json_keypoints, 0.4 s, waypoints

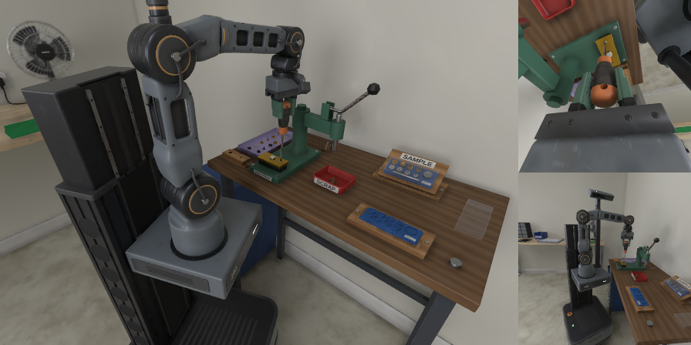R 218 290 1066, -1 0 -100, -59 -80 0, 33. Base. Camera 400 -472 1345, -27 80 -53, 95 32 -1
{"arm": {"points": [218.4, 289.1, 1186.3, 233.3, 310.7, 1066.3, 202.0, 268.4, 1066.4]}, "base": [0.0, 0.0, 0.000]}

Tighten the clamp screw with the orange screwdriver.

{"arm": {"points": [215.3, 288.5, 1183.2, 225.4, 288.2, 1063.2, 205.4, 289.0, 1063.2]}}
